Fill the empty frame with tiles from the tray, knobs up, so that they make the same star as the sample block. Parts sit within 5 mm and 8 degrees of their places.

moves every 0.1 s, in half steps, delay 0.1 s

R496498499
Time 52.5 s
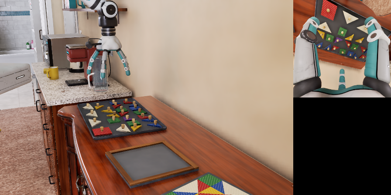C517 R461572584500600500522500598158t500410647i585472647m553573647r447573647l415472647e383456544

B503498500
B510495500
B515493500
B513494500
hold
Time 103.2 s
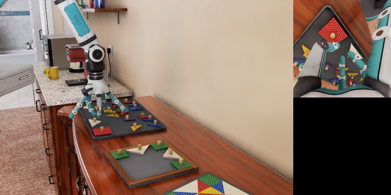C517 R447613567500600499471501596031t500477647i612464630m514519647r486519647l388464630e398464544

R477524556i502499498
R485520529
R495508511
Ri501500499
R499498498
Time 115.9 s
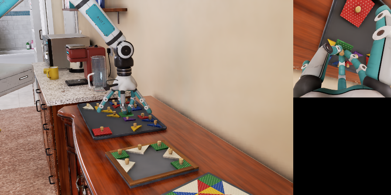C517 R478609561500600501511499599011t500487647i603466637m507510647r491511646l396466637e410473539

R516498369498498499500
R516498369
R516498369498498499500
R516498369
R516498369498498499500
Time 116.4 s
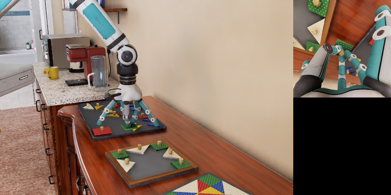C517 R483610525500600500510500600011t500487647i603466637m507510647r491511646l396466637e413472522

R516498369
R514498369500498500500
R514498369m499497499
R516500369498498499500
R514506381
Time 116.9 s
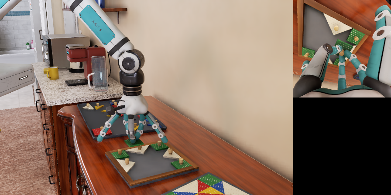C517 R488610489500600501508499600011t500487647i603466637m507510647r491511646l396466637e415477505

R511516397
R507522427
R505522456
R502514480
hold
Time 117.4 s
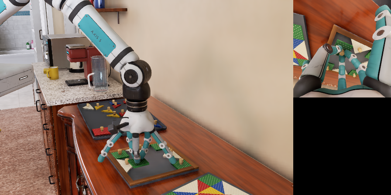C517 R492614465500600500507500600011t500487647i603466637m508510647r491512646l396466637e419486493

hold
hold
R498498501500498500500
hold
R498508499
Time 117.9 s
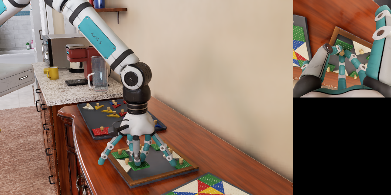C517 R492615464500600500507500600011t500487647i603466637m508510647r491512646l396466637e419487493

R496526499
R496534499
R498530499
R496520499
R494508498
